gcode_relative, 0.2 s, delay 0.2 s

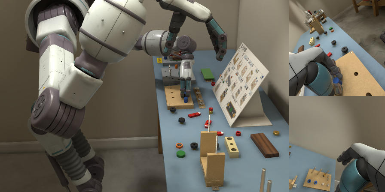R 470 -601 1352, 1 1 -100, 96 -26 1, 119, tips 21 -14 152, 30 130 154, 6 130 155. L 543 229 846, -1 0 -100, 0 100 0, 11, tips 21 -42 153, 34 -73 155, 9 -74 154. Base. Camera 331 -1613 1696, 0 91 -42, 100 -2 -3

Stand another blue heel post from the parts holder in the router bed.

T2 G91 G1 X-0.1 Y1.0 Z13.6 A0.0 B0.0 C0.0 S0.0
